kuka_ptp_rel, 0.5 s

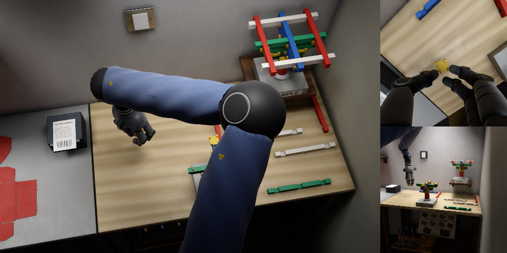R joints 123 7 -122 105 -58 25 -70, 695 80 133, 1 -4 -100, -26 -96 4, 15, tips 0 -23 176, 15 22 178, -15 8 176. Torso joints 574. Base. Camera 169 -286 1343, 44 15 -88, 30 -95 -1

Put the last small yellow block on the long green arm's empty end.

PTP_REL {A1 6.38, A2 9.06, A3 -1.35, A4 10.56, A5 0.01, A6 0.24, A7 -7.19}
GRIP(0.5)
